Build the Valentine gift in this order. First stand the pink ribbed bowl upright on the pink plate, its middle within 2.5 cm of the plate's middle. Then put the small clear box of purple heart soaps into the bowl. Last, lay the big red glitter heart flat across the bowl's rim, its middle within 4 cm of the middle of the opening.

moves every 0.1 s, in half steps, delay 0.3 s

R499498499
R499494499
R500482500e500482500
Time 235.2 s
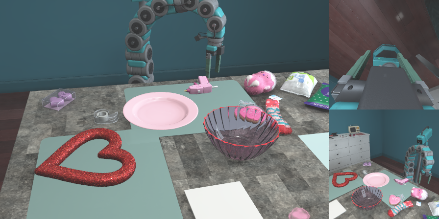C530 R553670626500600500444500417080e496596645

R500466500e500464500
R499454499e500456500
R499446499e500456500
R500452500e500458500
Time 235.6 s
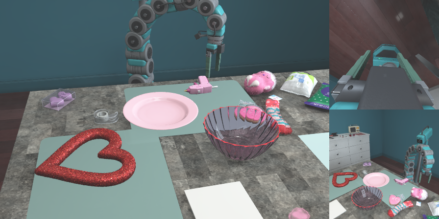C530 R553667626500600500444500417080e496595645

R500458500e501460501
R499460499e500460500
R499462499e500460500
R499472499e500462500
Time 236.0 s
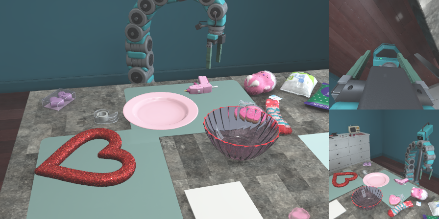C530 R553657626500600500444500417080e496585645

hold
hold
hold
hold
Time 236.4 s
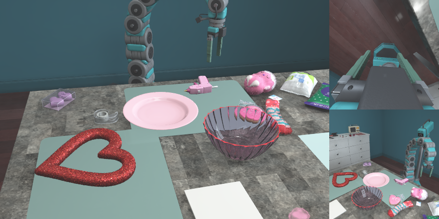C530 R553650626500600500444500417080e496576645

hold
R499482499500506497460
R500462497498514496500
R498440490498524493500
R499426477497534489500
